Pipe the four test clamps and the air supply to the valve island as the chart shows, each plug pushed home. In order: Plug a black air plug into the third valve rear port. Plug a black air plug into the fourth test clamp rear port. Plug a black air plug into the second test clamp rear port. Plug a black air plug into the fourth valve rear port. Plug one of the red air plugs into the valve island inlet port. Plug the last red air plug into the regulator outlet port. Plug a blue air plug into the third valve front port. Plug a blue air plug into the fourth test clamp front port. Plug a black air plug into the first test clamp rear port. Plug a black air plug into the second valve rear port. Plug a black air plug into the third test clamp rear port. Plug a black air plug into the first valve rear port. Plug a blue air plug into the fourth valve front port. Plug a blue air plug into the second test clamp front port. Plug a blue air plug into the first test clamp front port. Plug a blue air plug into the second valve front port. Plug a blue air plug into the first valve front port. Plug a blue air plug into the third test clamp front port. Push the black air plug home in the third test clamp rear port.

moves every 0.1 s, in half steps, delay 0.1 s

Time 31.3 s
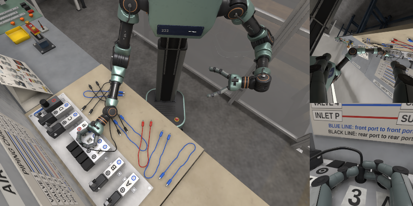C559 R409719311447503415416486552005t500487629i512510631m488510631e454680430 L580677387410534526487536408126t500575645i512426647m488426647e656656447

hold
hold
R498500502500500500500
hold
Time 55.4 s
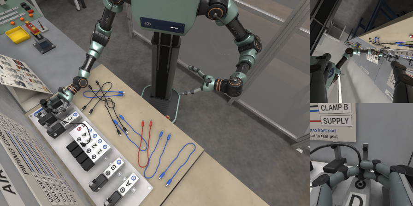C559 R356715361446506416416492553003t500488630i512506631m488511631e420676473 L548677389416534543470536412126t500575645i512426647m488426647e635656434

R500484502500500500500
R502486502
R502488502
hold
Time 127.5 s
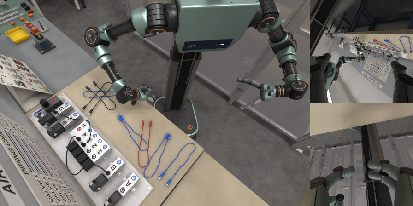C559 R500712390555569548434500575024t500479629i512520630m488520630e432639424 L616677369407535512501536407126t500575645i512426647m488426647e683656440

R476502482461450508500
R473504479461450510500
R470504473461448510500
R469504467462450512500
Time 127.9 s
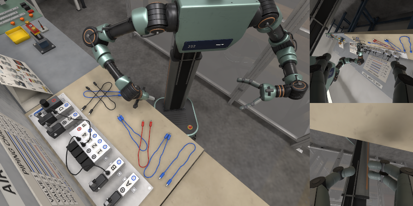C559 R495714386533584542411513544024t500479629i512520630m488520630e431637421 L616677369407535512501536407126t500575645i512426647m488426647e683656440

R465506458462450514500
R464508452462452516500
R466508450466456515500
R465508448469462516500
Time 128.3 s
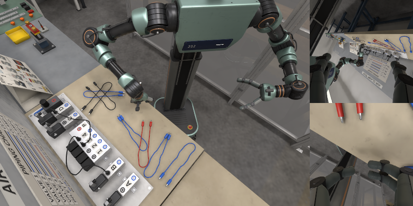C559 R487715376512596525401511505024t500479629i512520630m488520630e431638421 L616677369407535512501536407126t500575645i512426647m488426647e683656440

R468508449472468516500
R472508452476474515500
R484504471485486509500
hold
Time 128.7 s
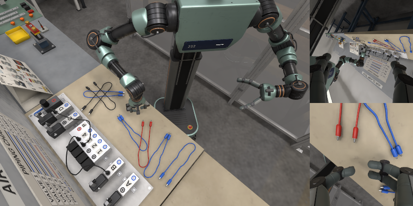C559 R480717365498600507402499479024t500479629i512520630m488520630e434644423 L616677369407535512501536407126t500575645i512426647m488426647e683656440

hold
hold
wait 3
R501500504
hold
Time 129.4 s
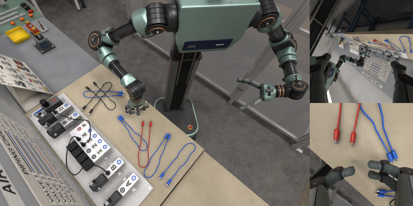C559 R479718363496600504403497478024t500479629i512520630m488520630e435645423 L616677369407535512501536407126t500575645i512426647m488426647e683656440

hold
hold
B502502497
B508509490
R500498500 B518519479
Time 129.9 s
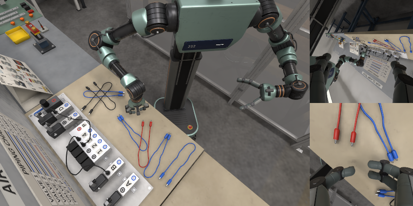C559 R479718364496600504402497478024t500479629i512520630m488520630e435645424 L616677369407535513501536407126t500575645i512426647m488426647e684656440

B528529469
B535536460
B540541454
B544544450
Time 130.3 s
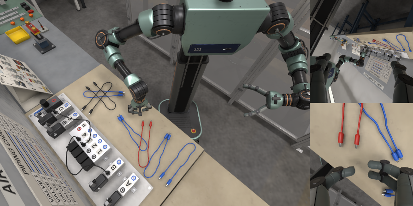C559 R485718362497600505401497486024t500479629i512520630m488520630e446645425 L622677356408535520493536407126t500575645i512426647m488426647e695656420

B546545448
B546545448
B541541453
B535536459
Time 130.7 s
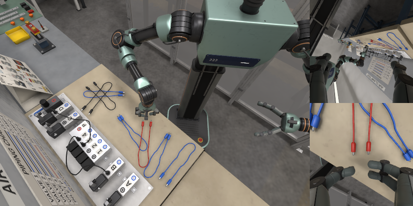C559 R495718357497600505400497501024t500479629i512520630m488520630e465644425 L630677330412534534479536409126t500575645i512426647m488426647e711656383

B527528468
B520520477
B509509489
hold
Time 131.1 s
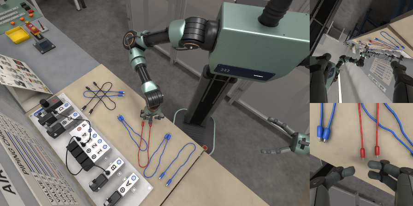C559 R502718352498600506401497511024t500479629i512520630m488520630e478644424 L633678312416534543470537412126t500575645i512426647m488426647e719656358

hold
hold
hold
hold
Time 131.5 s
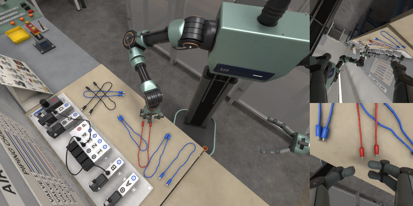C559 R501718353498600505401497512024t500479629i512520630m488520630e479644424 L631677313417535543470536412126t500575645i512426647m488426647e719656356

hold
hold
hold
R496520499500500502500
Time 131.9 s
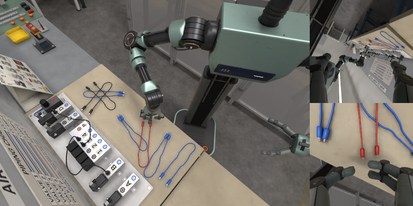C559 R501718352498600506401497512024t500479629i512520630m488520630e479645424 L632677311416534543470536412126t500575645i512426647m488426647e719656356

R494542491501498506500
R498552488503498506500
R498550490503498506500
R499550494
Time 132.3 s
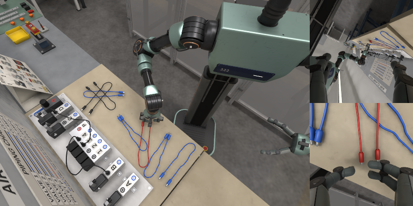C559 R500725351496600507401495511024t500479629i512520630m488520630e492659425 L632677312417535543470536412126t500575645i512426647m488426647e719656356

R500552498501500504500
R500542500
R500530502
R500520502
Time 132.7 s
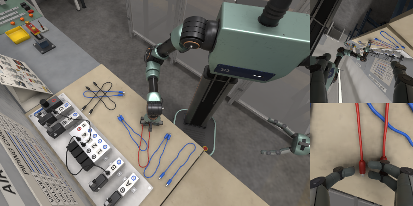C559 R500735350493599508401493510024t500479629i512520630m488520630e504669424 L632677312416535543470536412126t500575645i512426647m488426647e719656356

R500514502
R498508500
hold
Rt500499502
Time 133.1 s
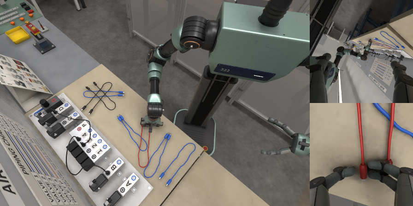C559 R500738350493599508401492510023t500480628i512520630m488520630e507670424 L632677312416534543470536412126t500575645i512426647m488426647e719656356

Rt500502502i500496500m500496500
Rt500503502m500495500
Ri500495500m500495500
Rt500502501i500495500m500495500
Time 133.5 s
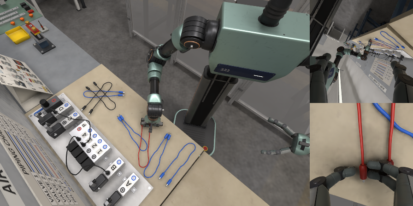C559 R500738349493599507401493510019t500482628i512518630m488518630e507670424 L632677312416534543470536412126t500575645i512426647m488426647e719656356

Rt500502501m500495500
Ri500496500m500495500
Rt500498501i500496500m500499500
Ri500500501
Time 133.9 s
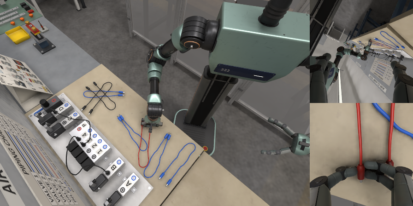C559 R500738349493599507401492510011t500484628i512513630m488513631e507670424 L632677312416534543470536412126t500575645i512426647m488426647e719656356

Rt500505498i500496498m500494497
R500504502500500500500t500513494i500491495m500489494
Rt500518490i500487492m500485491
Rt500516491
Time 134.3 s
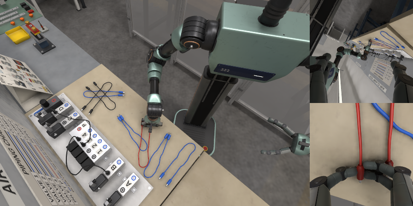C559 R500739349493599507401492510008t500485627i512511629m488511630e507670424 L632677312416534543470536412126t500575645i512426647m488426647e719656356

Rt500516491i500486493m500485492
hold
hold
R500484502499504496500m500484491
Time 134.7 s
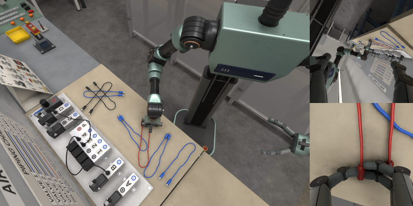C559 R500739349493599507401492510007t500487627i512511629m488511630e507670424 L632677312416534543470536412126t500575645i512426647m488426647e719656356

R504470501498508490500
R510464498498516480500m500485492
R516464497500524469500t500512494i500489495m500488494
R515464493503534465500t500513493i500488494m500487493
